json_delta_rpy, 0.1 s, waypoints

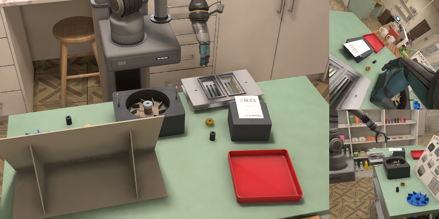R 404 199 970, 0 -2 -100, 99 -16 1, 56, tips 13 5 104, 20 73 105, 5 74 106. Base. Camera 1562 -183 1748, -75 16 -64, 22 98 0

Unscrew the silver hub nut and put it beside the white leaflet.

{"arm": {"position": {"x": 27.0, "y": -79.1, "z": 9.9}, "rotation": {"roll": 0.4, "pitch": -0.1, "yaw": -53.3}, "thumb": {"thumb_x": 0.0, "thumb_y": 0.6, "thumb_z": 0.0}, "index": {"index_x": 0.0, "index_y": -0.5, "index_z": 0.0}, "middle": {"middle_x": 0.0, "middle_y": -0.6, "middle_z": 0.0}}, "base": {"forward": 0.9, "left": -0.2, "turn_left": 0.0}}
